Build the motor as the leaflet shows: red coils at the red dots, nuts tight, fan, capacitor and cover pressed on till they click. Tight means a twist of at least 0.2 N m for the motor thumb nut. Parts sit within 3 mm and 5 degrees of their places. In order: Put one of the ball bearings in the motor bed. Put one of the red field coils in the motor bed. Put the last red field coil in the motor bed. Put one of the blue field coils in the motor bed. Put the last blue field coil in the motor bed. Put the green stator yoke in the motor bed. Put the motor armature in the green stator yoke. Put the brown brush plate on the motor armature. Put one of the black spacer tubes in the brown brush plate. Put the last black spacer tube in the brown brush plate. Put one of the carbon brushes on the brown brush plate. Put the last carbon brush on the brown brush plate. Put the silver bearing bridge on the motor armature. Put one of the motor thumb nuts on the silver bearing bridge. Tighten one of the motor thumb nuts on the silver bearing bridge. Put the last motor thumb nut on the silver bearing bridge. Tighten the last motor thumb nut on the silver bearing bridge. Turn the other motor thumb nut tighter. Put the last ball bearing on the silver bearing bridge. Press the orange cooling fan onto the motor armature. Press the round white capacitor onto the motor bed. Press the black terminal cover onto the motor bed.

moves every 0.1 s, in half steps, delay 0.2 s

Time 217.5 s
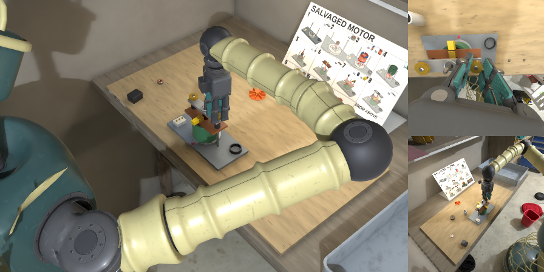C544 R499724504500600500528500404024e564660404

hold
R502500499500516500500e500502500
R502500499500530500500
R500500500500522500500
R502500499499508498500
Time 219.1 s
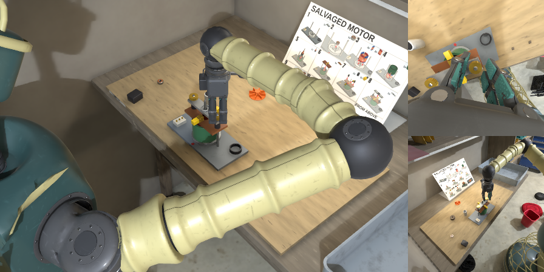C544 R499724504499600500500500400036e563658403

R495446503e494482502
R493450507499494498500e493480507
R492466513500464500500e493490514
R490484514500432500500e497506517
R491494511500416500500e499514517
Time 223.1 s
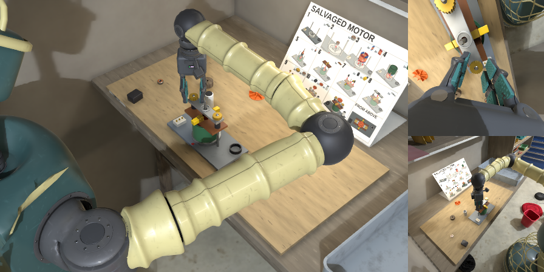C544 R481724526499600500400499502036e557683434

hold
R501500502499506498500e499506503
R501500502499532498500e498500504
R501500502500562500500e502496496
R501500502500584500500e501490497
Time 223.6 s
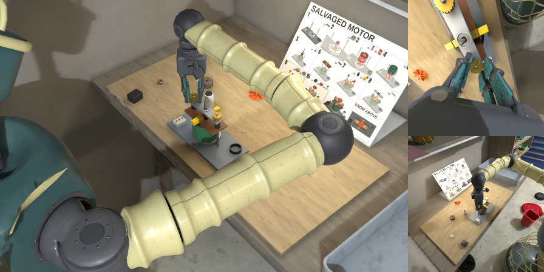C544 R481724526500600500400500503024e557683434

R501500502500596500500e499486498
R501500502502602499500e501484494
R501500502502604499500e499488498
R503500501500604500500
R503500501500606500500e497484499
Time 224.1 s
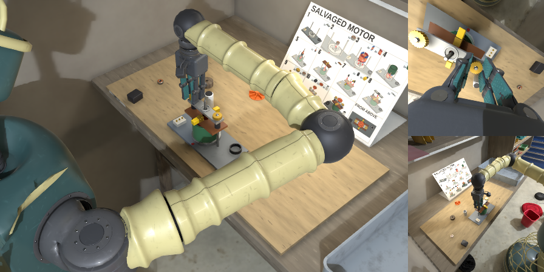C544 R481724526500600500430500571024e557680434

R503500501499606498500e499488498
R503500501499606498500e499486498
R503500501501606497500e497482499
R503500501501606497500e497482499
R503500501500608500500
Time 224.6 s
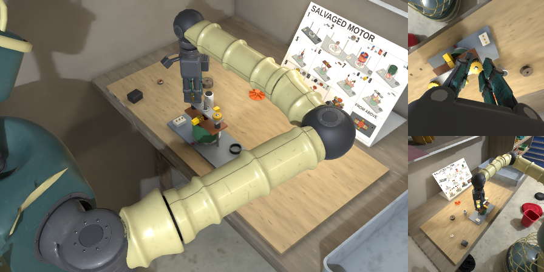C544 R481724526500600500519500598024e556677433

R503500501500608500500e498480497
R503500501499608498500e497484499
R503500501499608498500e497484499
R503500501500608500500e498482497
R503500501500608500500e498482497
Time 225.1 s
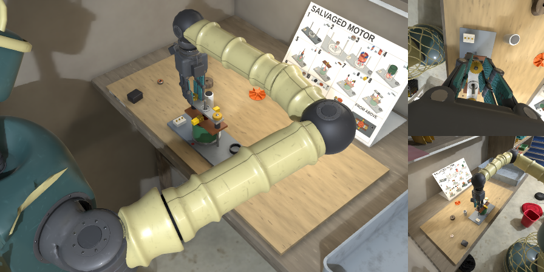C544 R481724526500600500592500539024e556672433

R502500499500608500500e496480498
R502500499499608498500e496478498
R503500501501608497500e496478498
R503500501502610499500
R503498501500608500500e497478495
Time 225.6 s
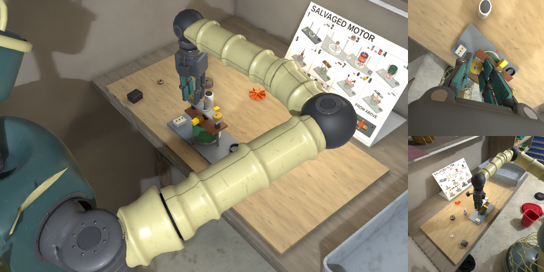C544 R481724526500600500583500445024e555667432

R503498501500598500500
R503498501500588500500e494482499
R503498501501560497500
hold
R502498499500506500500
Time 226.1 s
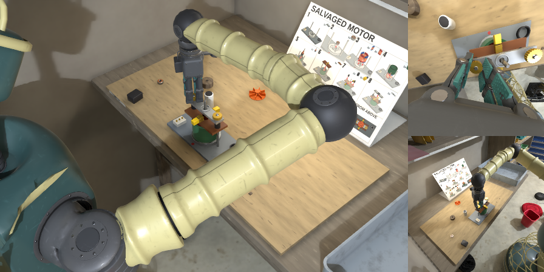C544 R481725526500600500516500401024e554662431

hold
R502498499500504500500
R500498500500516500500
R501498502499528498500e498496501
R503498501499524498500
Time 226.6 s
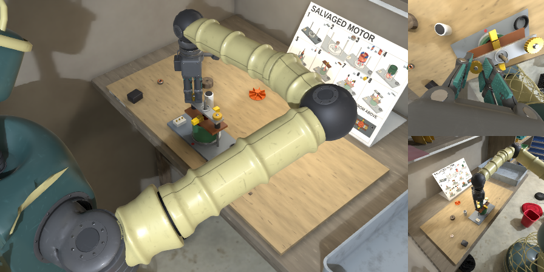C544 R481724526500600500498500400024e554661431

R503500501500512500500
hold
hold
R503500501501502497515
R503500501501502497514
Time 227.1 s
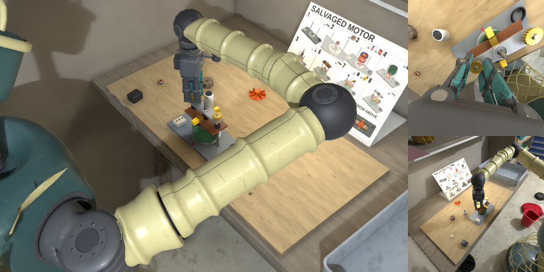C544 R481724526500600500484500401024e554661431

hold
R500498500500500500500
R497498499
hold
hold
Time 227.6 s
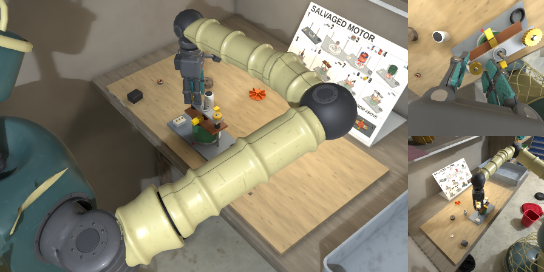C544 R482725526501600500483500401038e554660431

R500482500
R498464504
R489458519e485482517
R477466542500498500500e475490538
R462496573e461500567
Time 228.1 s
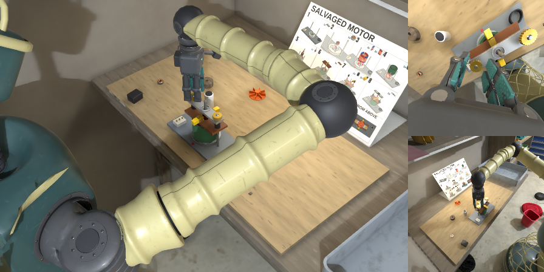C544 R482721527501600500483500401038e553658431

R454526596500498500500e447512591
R449542607500496500500e439520599
R447544608e435524594
R448544605502498499500e430528593
R448542605502498499500e426530588
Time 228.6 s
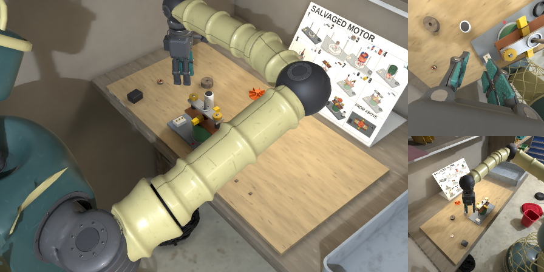C544 R472721547500600499485499401038e541659450

R448542605503496501500e423532586
R448544605e419534581
R454546596503498498500e421538572
R459548583503498498500
R473548554
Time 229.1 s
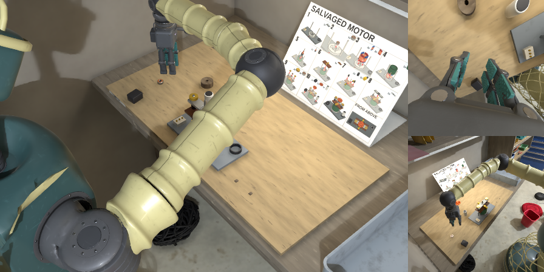C544 R459732575500600499488499401038e521667474

R490542524
R499526506
hold
R500500500
hold
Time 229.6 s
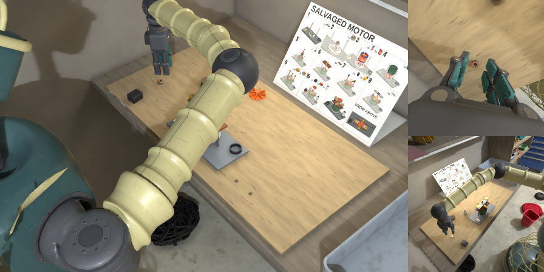C544 R453743588501600499489499401038e509674483

R500500500
hold
hold
R500500500
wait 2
R493516500e499516503
R484532498
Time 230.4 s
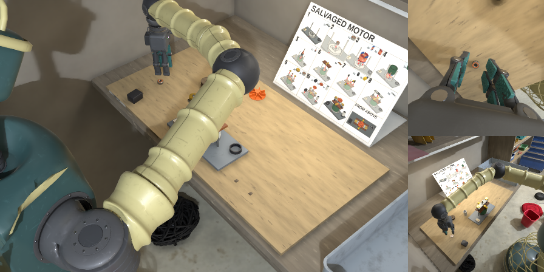C544 R453744588501600500489500401038e510674483

R482544498
R483542499
R489538498499500503500e499526506
R494532499e501524504
R500518500500500500500e499514503
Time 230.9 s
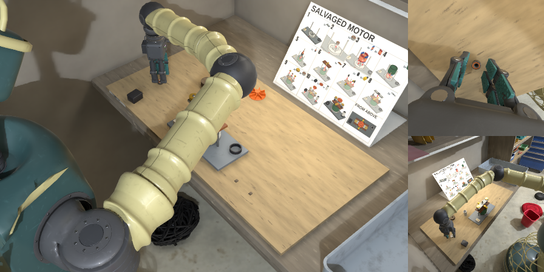C544 R449753588501600500489500401038e508678485

R500506500e498502501
Re500500500
hold
R499500498500500500462
hold
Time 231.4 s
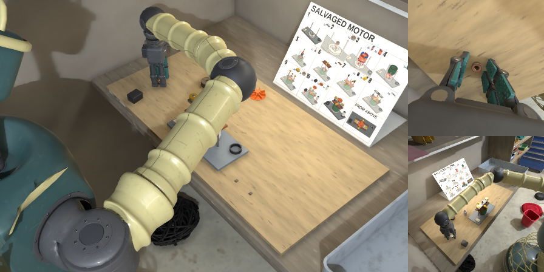C544 R449756588500600500489500401038e508681485

hold
R500500500
hold
hold
R502478496
R508454487
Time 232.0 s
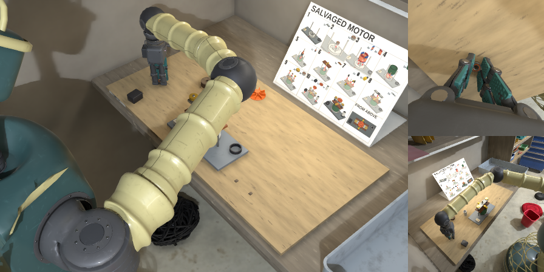C544 R449756588500600500489500401017e508681485

R528436459e544462466
R550434431e573460444
R562438413e586458428
R565442406e585460422
R564446404e581464417
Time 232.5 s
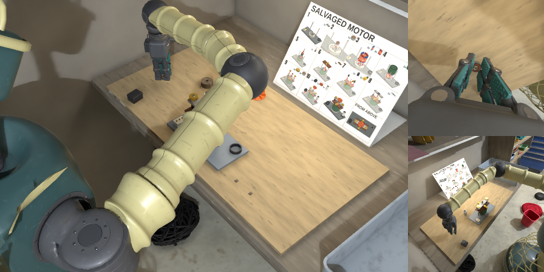C544 R455745579500600501489501401017e518674478

R566444405e576466413
R568444404e573468408
R568444404e569474406
R564444404e562474406
R564444404e557474402
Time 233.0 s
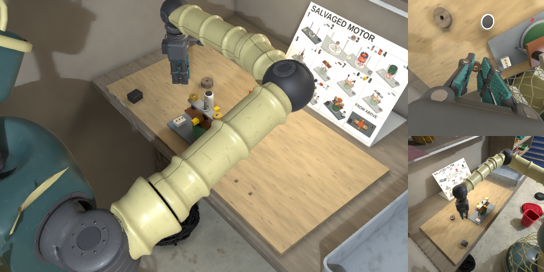C544 R472730554500600501489501401017e539664454

R566444405e554476397
R566446405e550482395
R563450407e545490398
R559460415e538494405
R540490442e526502434
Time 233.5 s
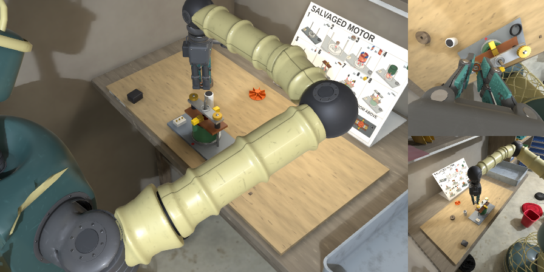C544 R489715528500600501489501401017e555657427

R520520472e517512467
R506524491
R500508500500500500500
hold
R499498498
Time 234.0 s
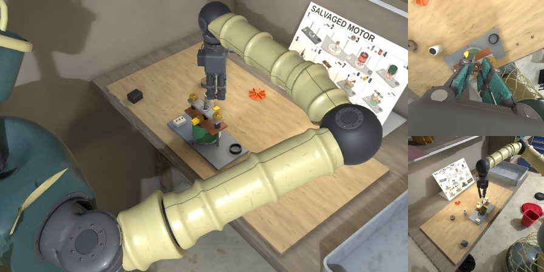C544 R498713515500600500489500401017e561658412

R498502501
R485502503
R471502503
R462502504
R462502504e491498523
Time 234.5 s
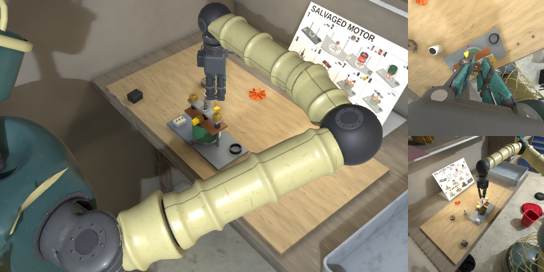C544 R498714515500600501489501401017e560658413

R475506502498500501500
R488510501
R497512499
R497512499
R500510500
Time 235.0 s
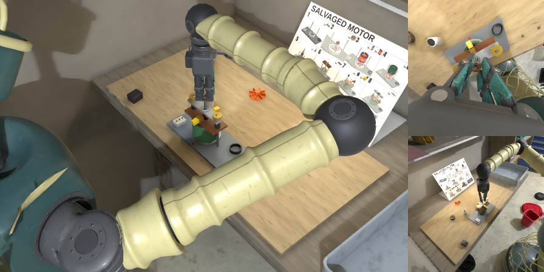C544 R490715515500600500489500401017e559657417

R500510500
R500516500
R500522500e504514502
R499520498e502514503
R499518498e503510501
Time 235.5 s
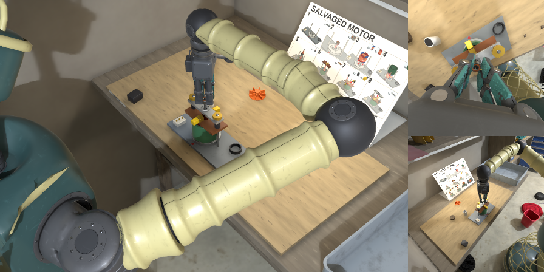C544 R490718515499600500489500401017e559659418

R499516498e501508502
R497512499
R498510501
R498510501
hold
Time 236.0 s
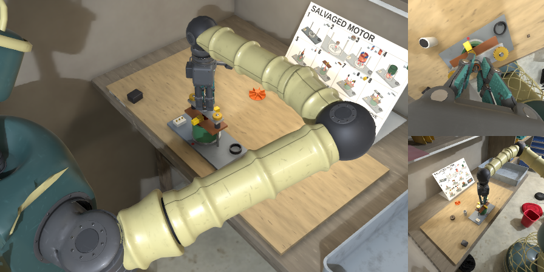C544 R490724515499600500489500401017e560661418

R499502498
hold
hold
R499502498500500500515
hold
hold
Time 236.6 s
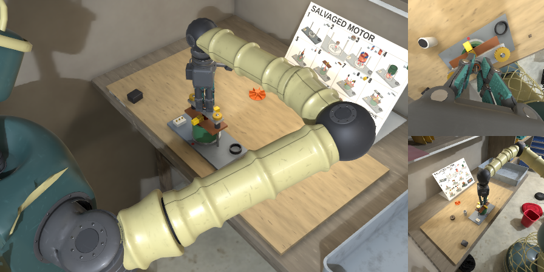C544 R490725515500600500489500401017e560662418

hold
hold
hold
hold
R498482501500500500540
R499460503500500500540e496484498
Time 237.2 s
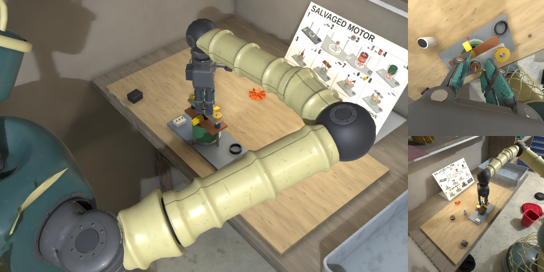C544 R490725515500600500489500401032e560662418

R503438505499500498537e493476500
R510432515499496498500e492476503
R532464544500472500500e492496517
R550510570500446500500e493524533
R561540584500432500500e493538543
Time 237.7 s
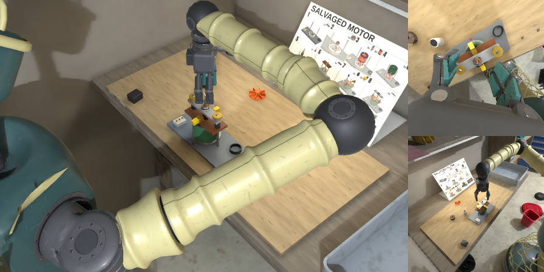C544 R491713517500600500490500401073e558657418

R563548588500428500500e492544546
R562550586502428499500e491544547
R561552584502428499500e487542549
R562552586502428499500e482538553
R563550588502426499500e480540552
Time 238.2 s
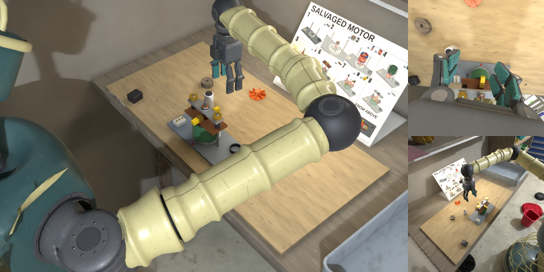C544 R508722540499600499553500415073e556666429

R562550586503428498500e476540554
R561550584503428498500e473540557
R560548583503430498500e469534557
R556546576502436499500e466532557
R540542553501456497500e473528542
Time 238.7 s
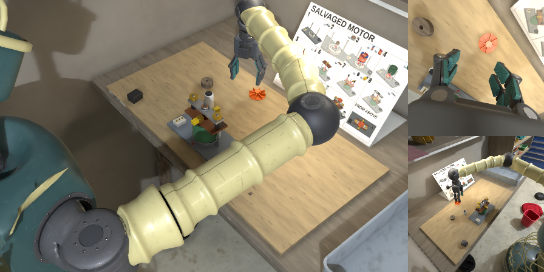C544 R525735563499600499594501467073e550677444

R524536532502474496500e486524522
R511522512e496512508
R502508503
hold
hold
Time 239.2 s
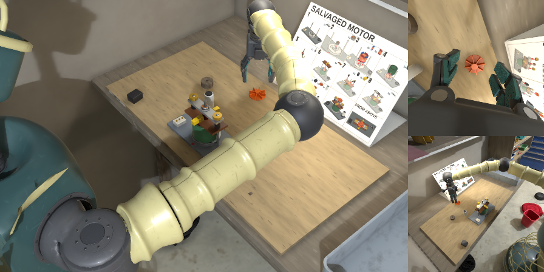C544 R533743573500600499600500495073e544683454

R499516488500492500500
R500532478500486500500
R502540474501486502500
R501540480501490502500e517524482
R499538488e509522492
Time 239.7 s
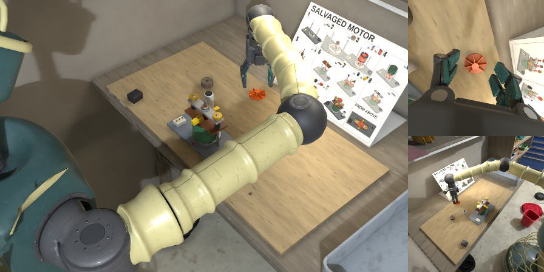C544 R533748570500600500600500502073e546684452

R498534497500498500500e503520498
R500520500
hold
hold
hold
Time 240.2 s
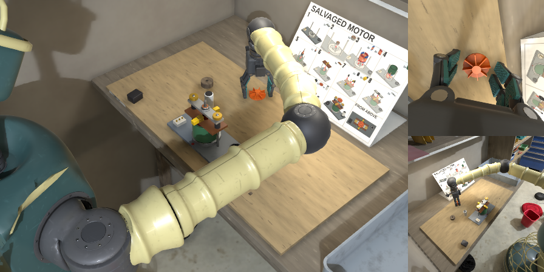C544 R533756568500600500600500506074e548689449

R498498501500500500460
R498498501500500500460
R500500500500500500460
R500500500500500500460
R500500500500500500490
R500500500500500500490
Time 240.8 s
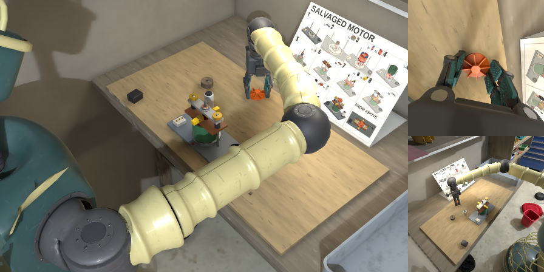C544 R533756568500600500600500505053e548689449

R499500498500500500490
hold
hold
hold
R498500501
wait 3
R499480498
R493458493
R471440474500492500500e511468481
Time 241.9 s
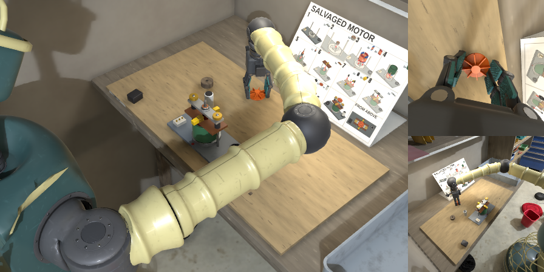C544 R533756568500600500600500505053e548689449

R450434454500482500500e519470468
R436434440500476500500e522466461
R431438433498472501500e521466459
R426442429498472501500e519474463
R424442430498472501500e515474466
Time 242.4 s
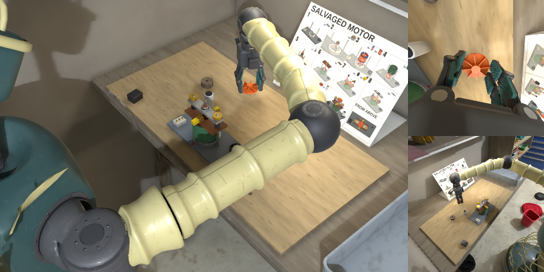C544 R524741559500600501599500516053e552681442

R424442430497472502500e512472471
R423440429496472501500e510472472
R424440430498472501500e506470477
R426442429498472501500e504470478
R428444432497474502500e502470482
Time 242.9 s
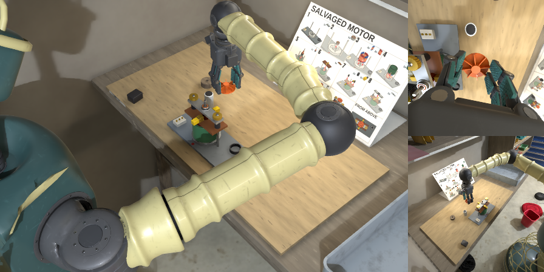C544 R504726540500600501591499541053e556673432

R434450438497476502500e499474488
R450470454498482501500e500486493
R468492471498488501500
R484504487
hold
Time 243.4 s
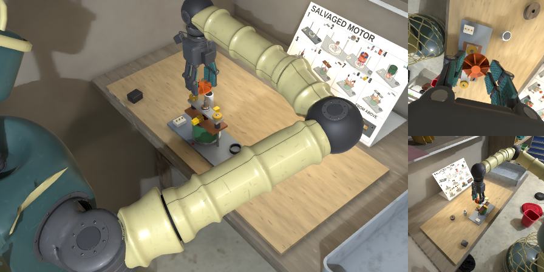C544 R486713524500600501580499560053e557666427

R497500499
hold
R501500497
R509500489
R519500478
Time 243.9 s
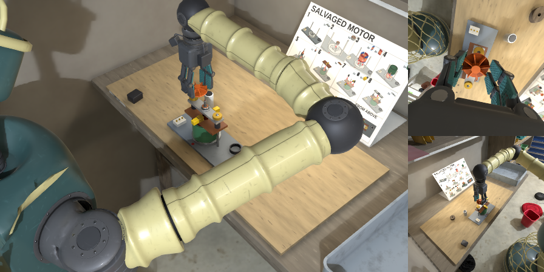C544 R484713522499600500578501562053e557666427

R523502470e515506468
R523504473501500497500e514510471
R513508484
R504510492
R500512500
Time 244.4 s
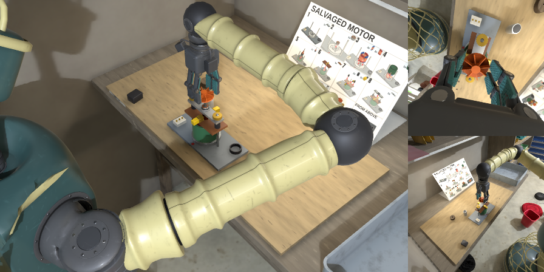C544 R490714516500600501578499562053e560667421

R498512501
R500512500
R500512500
R500512500
R498514501
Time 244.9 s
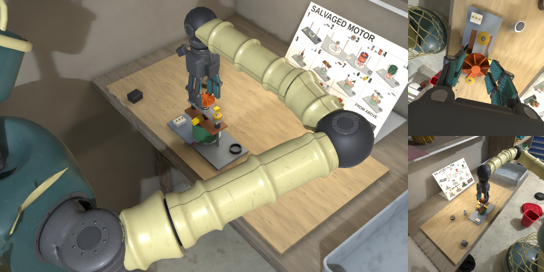C544 R490717516501600500578499562053e561669420

R497516499
R499514498
R500510500
R500508500
hold
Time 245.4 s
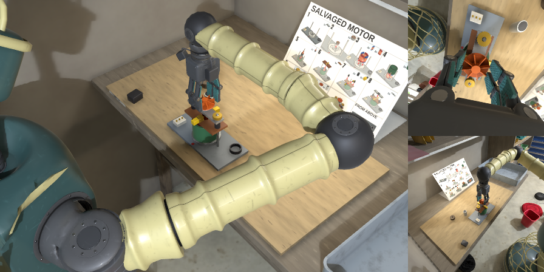C544 R490720516501600501578499562053e561670420

hold
R500504500
R500502500
R500498500e499506503
R499496498
R497494499
hold
R498496501
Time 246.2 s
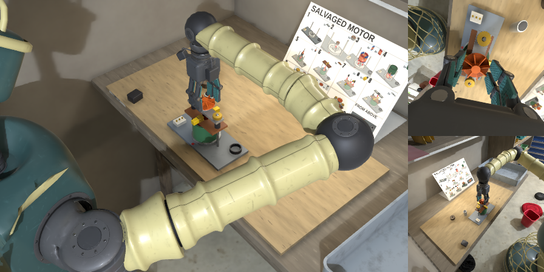C544 R490720516500600500578500562053e561671420

hold
hold
hold
R499498498
R499500498
hold
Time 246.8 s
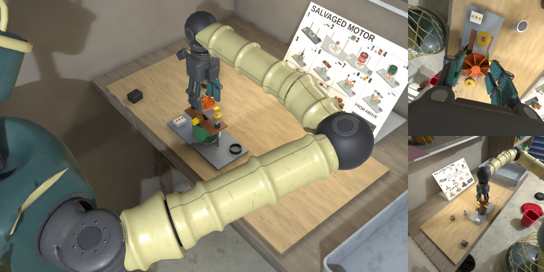C544 R490720516501600500578499562053e561670420

hold
hold
R498500501500498500514
hold
hold
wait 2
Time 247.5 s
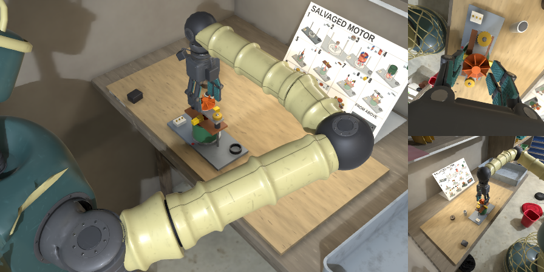C544 R490720516501600500578499563066e561670420

hold
R500480500
R501464504
R498456526e487480521
R496464555e478486543
R495488590e467496570
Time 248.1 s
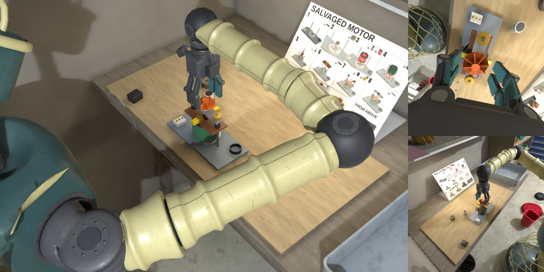C544 R490716516500600500578499563067e561668420

R495514612e460506584
R495528621500502500500e453510592
R495534619e451516588
R495544600e458524574
R496556573e469528554
